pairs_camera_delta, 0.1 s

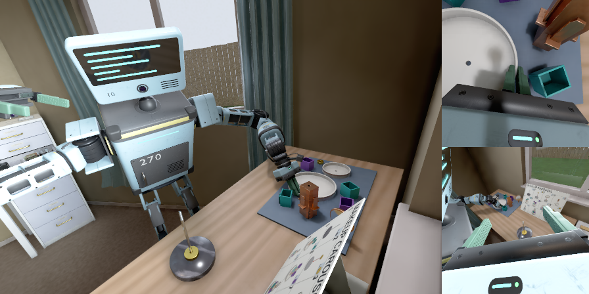R -418 -97 470, 98 18 9, 2 34 -94, 110. L 324 192 839, 41 91 -10, -83 32 -45, 5. Base. Camera 589, -14 -90 -40

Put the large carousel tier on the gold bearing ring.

R: position x=+0 y=+0 z=+0 | L: position x=-5 y=-28 z=-13 rotation rx=+0.3 ry=+0.1 rz=-0.4 grip=-1 | base forward=+0 left=+0 turn_left=+0.0
